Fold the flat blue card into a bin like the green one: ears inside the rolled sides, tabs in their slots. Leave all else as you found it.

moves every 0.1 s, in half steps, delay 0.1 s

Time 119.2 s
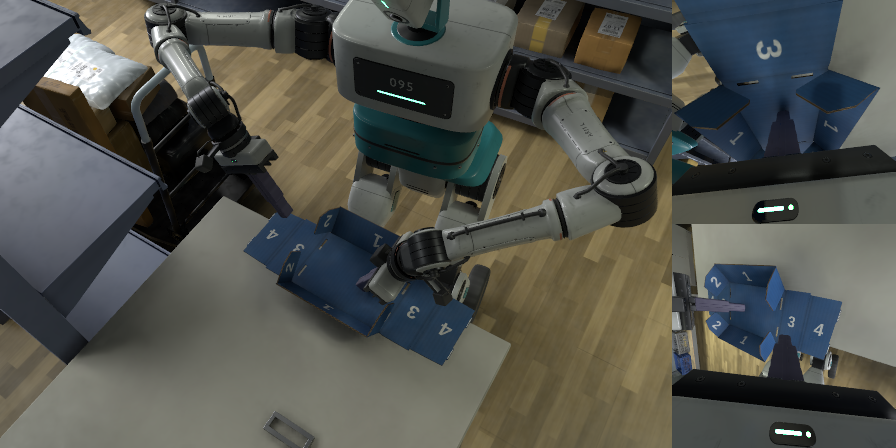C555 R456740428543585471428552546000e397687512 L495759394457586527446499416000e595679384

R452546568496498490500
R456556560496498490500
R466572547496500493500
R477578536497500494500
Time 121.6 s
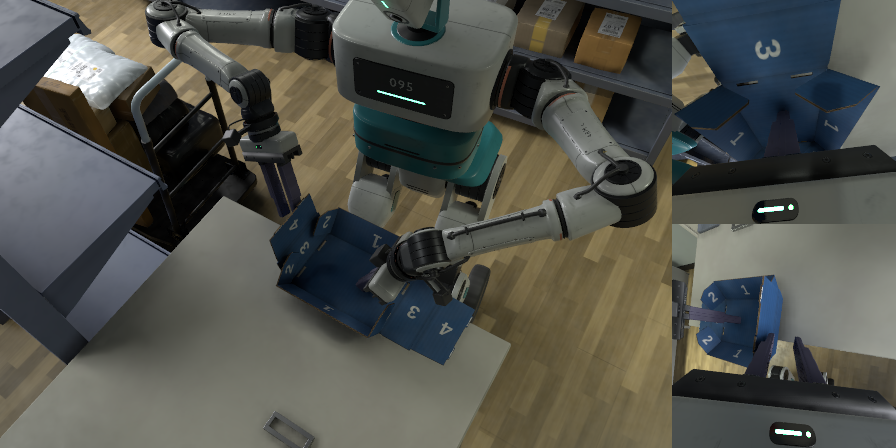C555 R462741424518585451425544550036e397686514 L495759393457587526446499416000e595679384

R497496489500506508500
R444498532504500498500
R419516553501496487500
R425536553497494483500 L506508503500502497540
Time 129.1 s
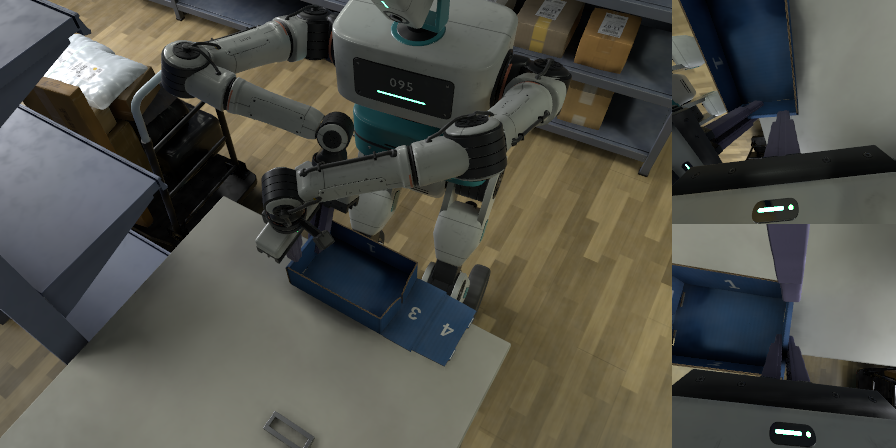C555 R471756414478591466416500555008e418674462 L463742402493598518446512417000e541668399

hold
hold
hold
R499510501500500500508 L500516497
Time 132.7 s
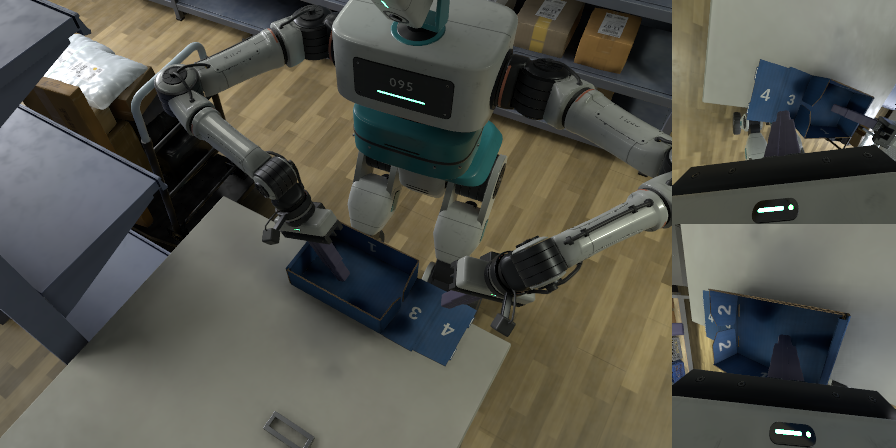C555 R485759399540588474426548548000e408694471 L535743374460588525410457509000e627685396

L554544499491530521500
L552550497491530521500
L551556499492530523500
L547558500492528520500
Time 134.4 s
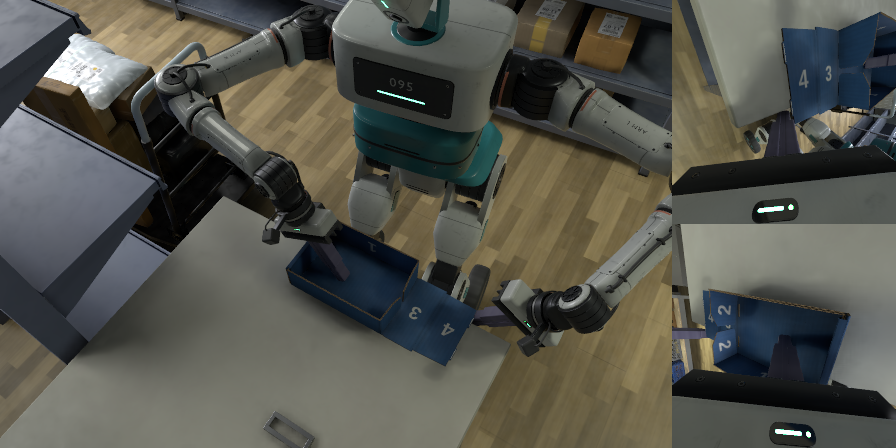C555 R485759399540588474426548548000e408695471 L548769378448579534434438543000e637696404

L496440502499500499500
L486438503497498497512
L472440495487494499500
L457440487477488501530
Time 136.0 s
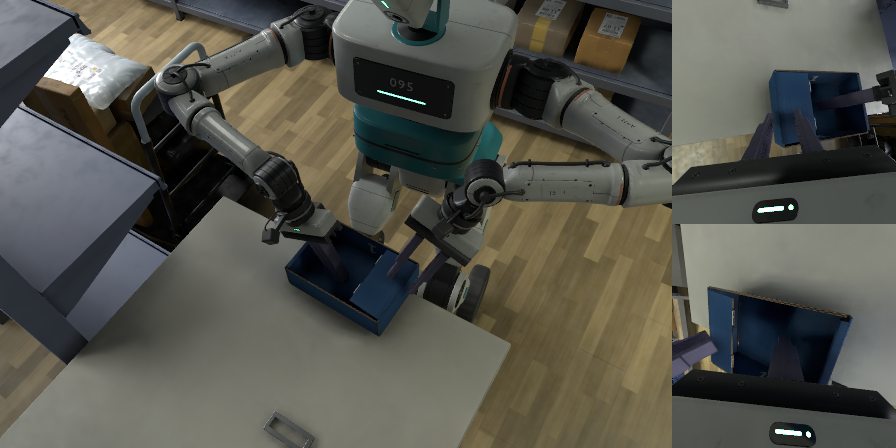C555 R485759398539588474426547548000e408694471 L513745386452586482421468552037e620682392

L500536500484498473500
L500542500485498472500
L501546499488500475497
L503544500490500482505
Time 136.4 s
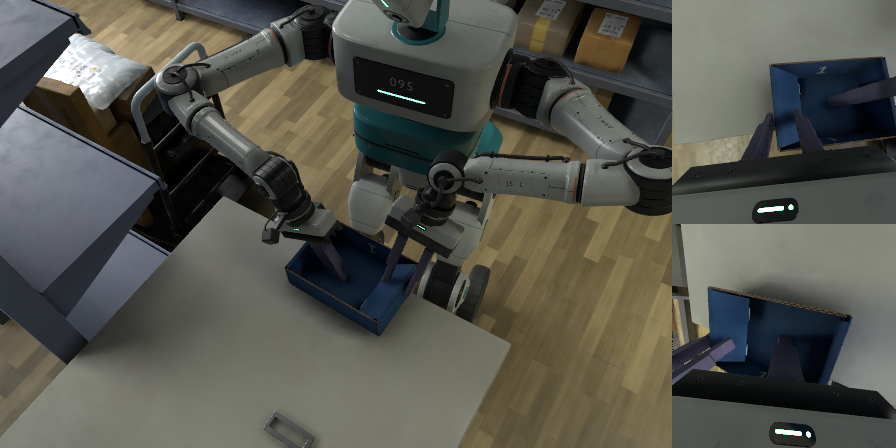C555 R485759398539588473426547548000e408694471 L512751387470590470416490554038e603676387

L504530498496500490500
L507516496501500496490
L513512493501498499490
L515512490501498499490
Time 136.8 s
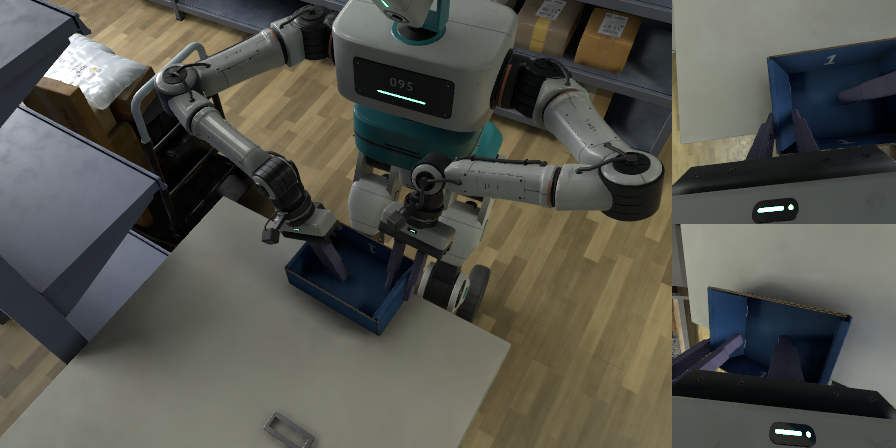C555 R485759398539588474426547548000e408694471 L513756387477591465416500555029e596676385

L515512490501498499490
R503506503 L514514491501498496490
R503484503 L513514493498498493490
R504460498504500501500 L511514494498498493490
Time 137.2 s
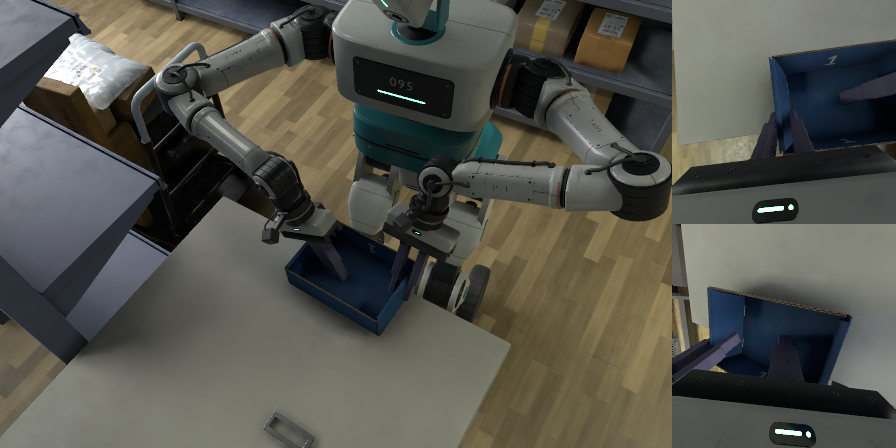C555 R485759398539588474426548548000e408694471 L513756386474591467417497555021e600677386

R508442472513500507500 L508514494498498493491
R514440447523498514500 L507514496500498494493
R525444436527498518500 L504512496501498496495
R535452434526498519500 L506512497501498496495
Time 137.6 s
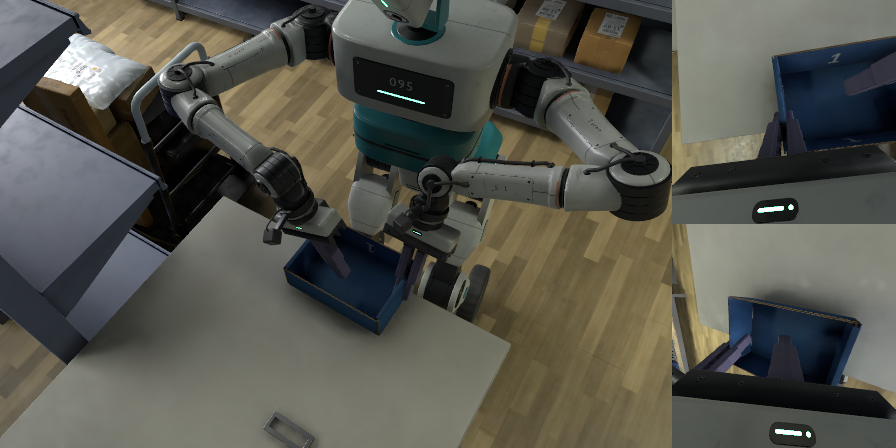C555 R487748393535592482424539551000e415688462 L514756386476591465416499555009e599677385

R545462435522498518500
R552474439517500517500
R560496443510500512500
R564516448504500507500
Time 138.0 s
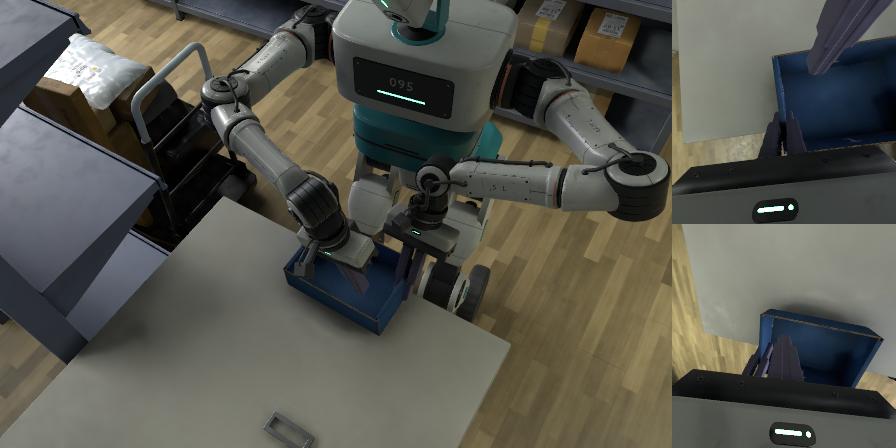C555 R497740380523597500419519555000e442680443 L514756386477591465416500555009e599677385

R543518466
R514510486
hold
hold
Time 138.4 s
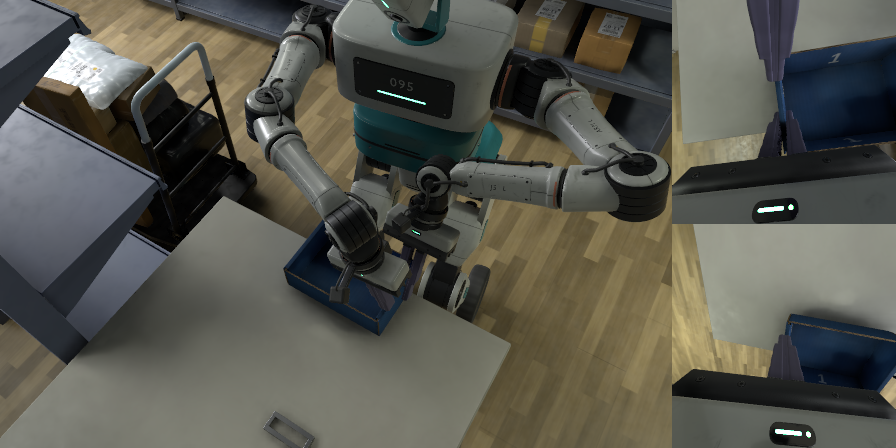C555 R506742373520598503418515555000e458682437 L514756386477591465416500555009e599677385

hold
hold
hold
R500502497
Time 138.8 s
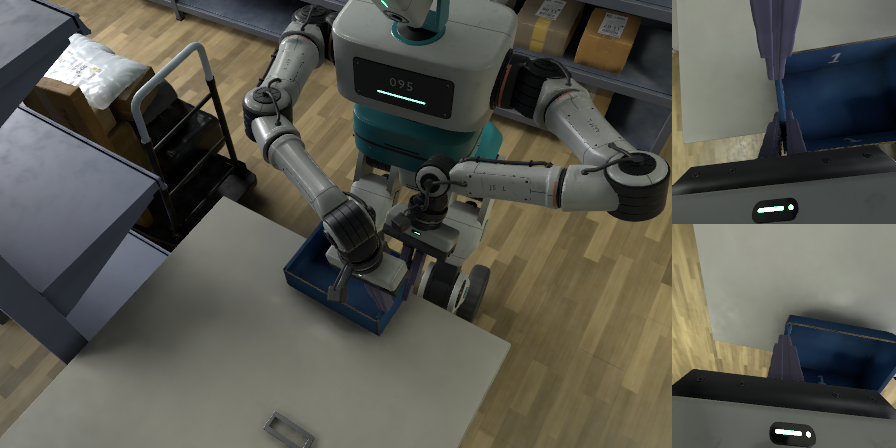C555 R506742373520598502418515556000e457682437 L514756386477591465416500555009e599677385

hold
hold
hold
R497516500 L504512498503500497508
R496530502 L501512499
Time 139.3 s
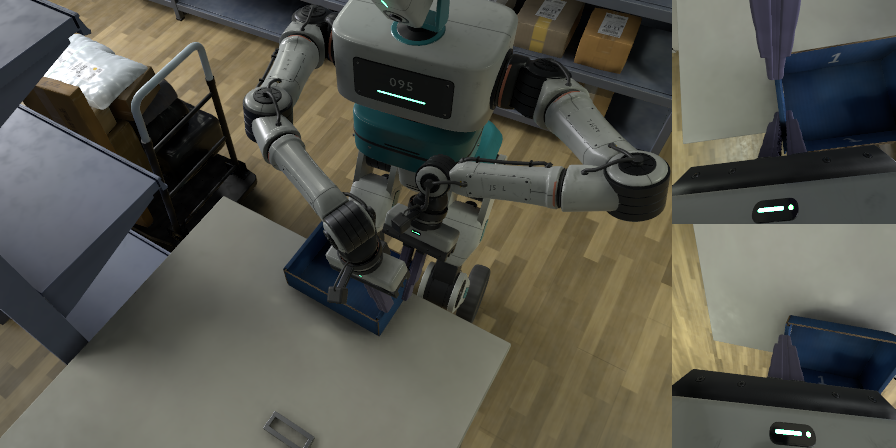C555 R506742373520598502418515555000e457682437 L514756386477591465416500555009e599677385

R497534500 L500514500
R497542500
R499542499 L501512499503500500508
L501512499
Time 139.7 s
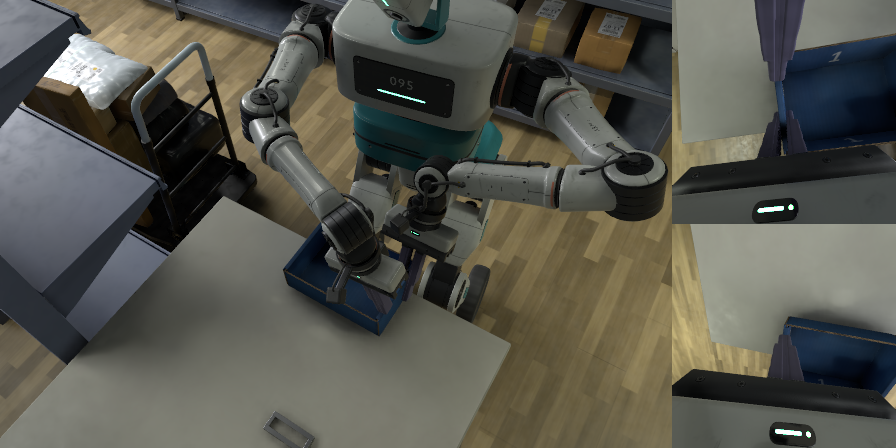C555 R505744373520598500418516555000e455683437 L514757386478591465416501554010e598677385

hold
hold
R499512499 L503512500503500497507
R494486500503500500512 L500512497
R468472502500500497500 L493508485
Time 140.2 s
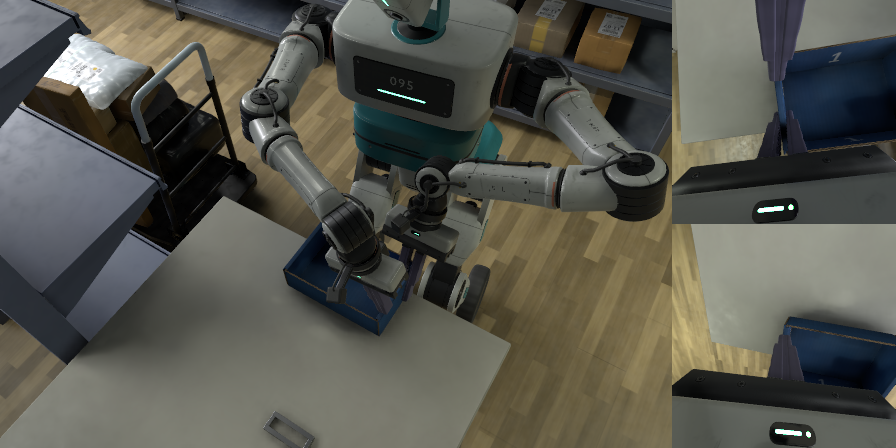C555 R506744373520598501418516555000e456683437 L514757386477591465416500554010e598677385

R438468507497500494525 L484502471
R424472513497500494500 L476502458e489498497
R425476520498500496533e431484531 L472502454500498500516e482496499
R430478530 L478500459
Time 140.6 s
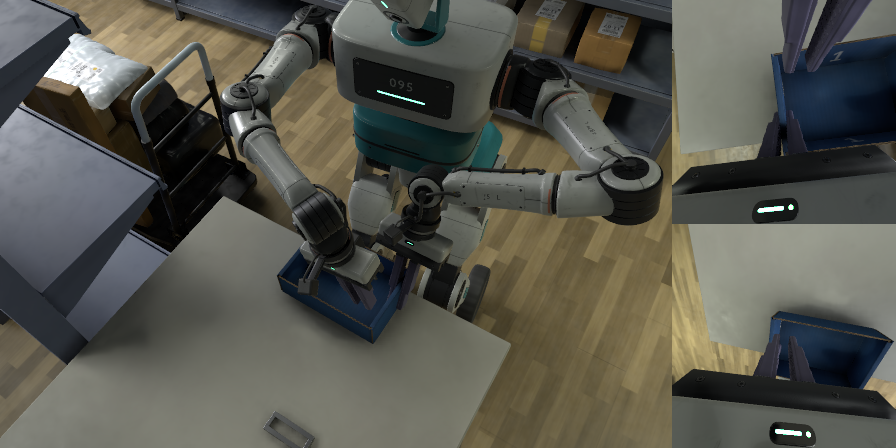C555 R494738374523597499419519555025e445681441 L510757380478591466416500555010e596678385

R433478538499500499512 L482500469
R437478545497500500500 L490500482
R439480549497500503513 L497492494500500500521
R443482554499500504500 L501464501
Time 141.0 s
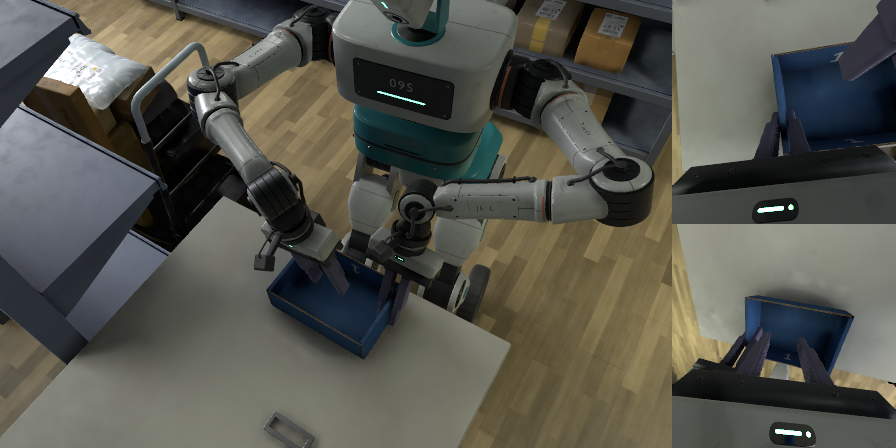C555 R479733382524597497419521555051e430678450 L506757374478591466416500554025e593678384

R448480558497500503511 L501432501499500501510
R450482561496500504500 L500410500
R453484563497500506508 L507406498501500499520e515456517
R462486563497500506500 L528414494511502497500e534466519
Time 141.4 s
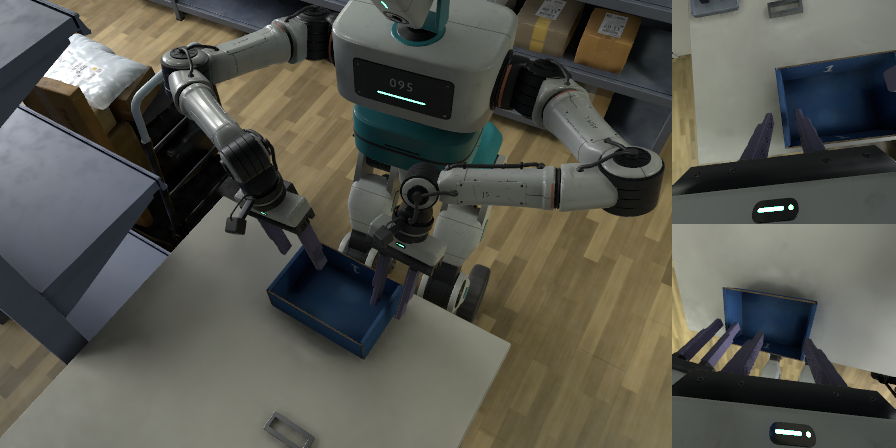C555 R467729394521598494419521554075e417676463 L507744374477591466416500554041e596673386

R466488562497500506507e465490557 L554428490523502497516
R473490557499500507500e472488553 L570450487528502497500
R480492550499500507500 L573468484528504497513
R488496530 L569484486527504495500
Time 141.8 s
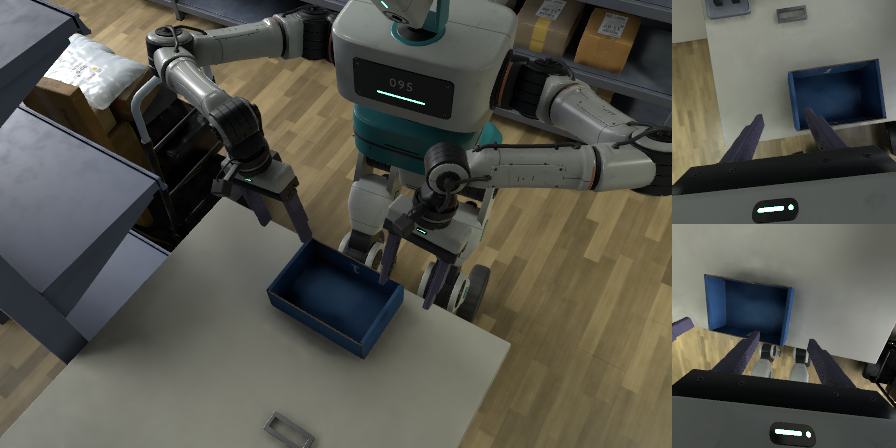C555 R460726408516598491418519554090e409674476 L517728372479595479417494555077e606669390

R496498510 L561492489524504495500
L537498494514502497500
hold
hold
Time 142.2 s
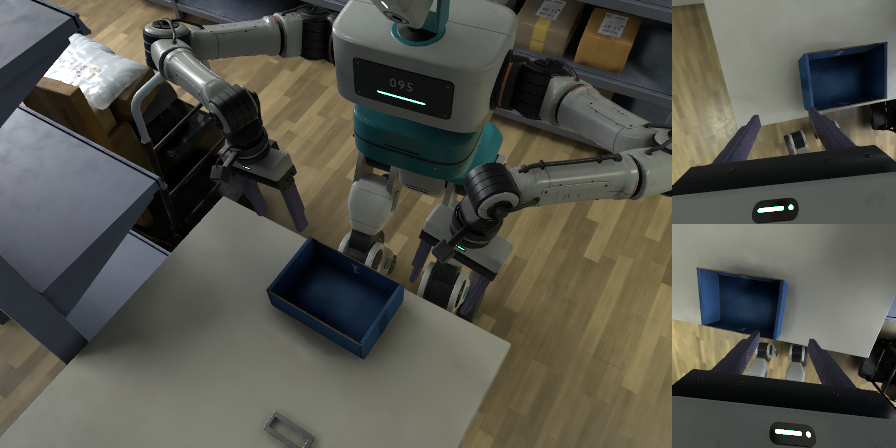C555 R458725412514598490418517554090e407673479 L529726370480598496418486556090e614672392

hold
hold
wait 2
R501500501
hold
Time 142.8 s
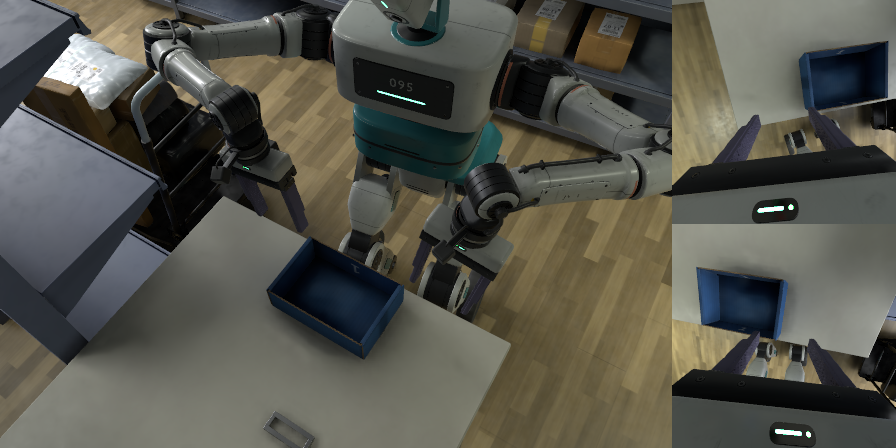C555 R458726412515599491418517554090e407674479 L529726370481598496418486556090e614672392

hold
hold
hold
hold
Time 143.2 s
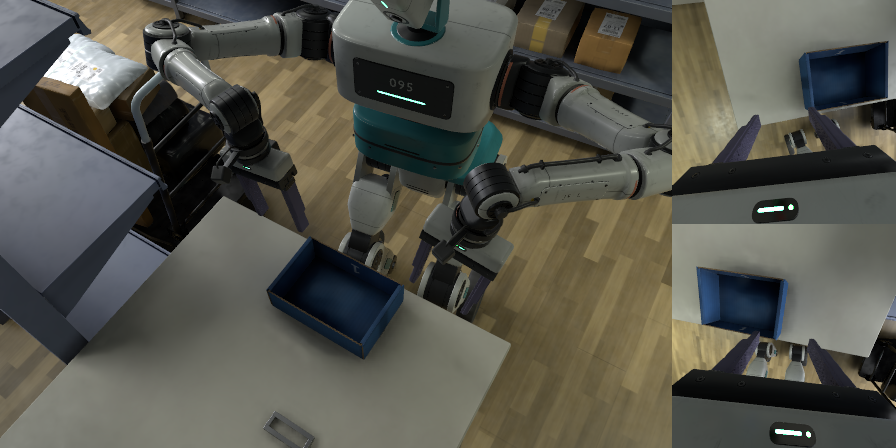C555 R458726412515599491418517554090e407673479 L529726370481598496418486556090e614672392

hold
hold
hold
hold
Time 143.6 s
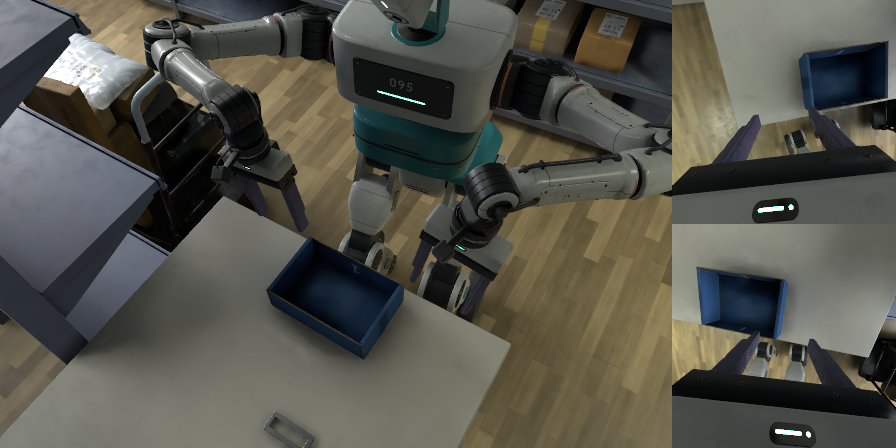C555 R458726412515599491418517554090e407673479 L529726370481598496418486556090e614672392

done
